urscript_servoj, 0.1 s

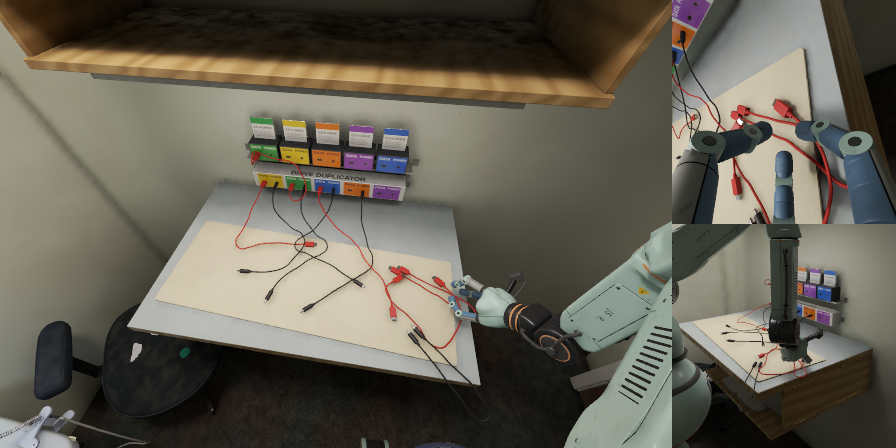R joints 30 42 134 112 53 0, 423 -52 875, 61 47 -64, -50 -40 -77, 27, tips 0 -21 147, 19 10 147, -18 11 147. Torso joints 306. Base. Head 8 50. Camera 46 221 1555, 64 9 -77, 14 -99 0
servoj([0.5237, 0.7371, 2.3380, 1.9567, 0.9282, -0.0067])
rq_move(207)
set_thumb([0.000, -0.021, 0.147])
set_index([0.019, 0.010, 0.147])
set_middle([-0.018, 0.011, 0.147])
set_torso([0.306])
set_base([0.000, 0.000, 0.0000])
set_head([0.1411, 0.8714])

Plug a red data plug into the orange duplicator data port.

servoj([0.5111, 0.7378, 2.3161, 1.9316, 0.9150, 0.0194])
rq_move(206)
set_index([0.019, 0.011, 0.147])
